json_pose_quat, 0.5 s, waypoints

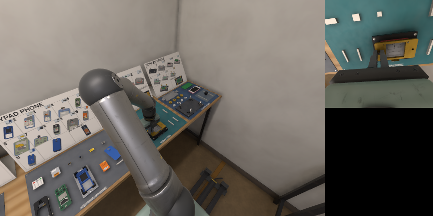R 421 -216 46, 0 0 -100, -3 -100 0, 7. Base. Camera -7 92 706, 54 -51 -67, -69 -72 0
{"arm": {"position": [0.421, -0.216, 0.046], "rotation": [0.001, -1.000, 0.015, 0.001], "gripper": 0.007}, "base": [0.000, 0.000, 0.000]}

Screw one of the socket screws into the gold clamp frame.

{"arm": {"position": [0.422, -0.216, 0.047], "rotation": [0.002, -0.988, 0.152, 0.000], "gripper": 0.000}}
